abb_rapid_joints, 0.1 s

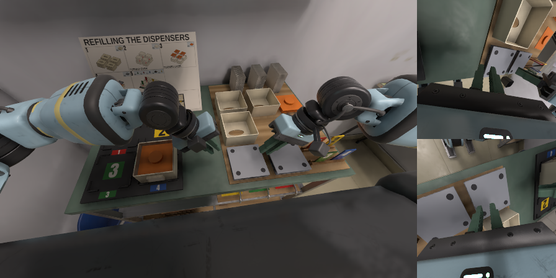R joints 106 71 -82 131 -81 68 -119, 379 -218 931, 1 43 -90, 7 90 43, 16. L joints 110 24 -87 115 85 -62 94, 399 -56 943, -1 -52 -85, 6 -85 52, 14. Torso joints 408. Base. Head -8 55. Camera 184 -10 1303, 57 -8 -82, -14 -99 0
T_ROB_R: MoveAbsJ [105.7,71.4,-82.2,131.4,-81.4,68.1,-118.5], vmax, fine, tool0;
T_ROB_R: g_MoveTo 16.2;
T_ROB_L: MoveAbsJ [109.7,24.1,-86.5,115.4,84.9,-61.7,94.0], vmax, fine, tool0;
T_ROB_L: g_MoveTo 13.5;
Set_torso [408.2];
Set_base [0.0,0.0,0.0];
Set_head [-7.9,54.9];

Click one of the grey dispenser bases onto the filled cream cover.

T_ROB_R: MoveAbsJ [105.3,73.4,-82.0,130.9,-79.6,68.3,-125.2], vmax, fine, tool0;
T_ROB_L: MoveAbsJ [109.5,16.8,-88.6,113.4,80.3,-61.4,97.8], vmax, fine, tool0;
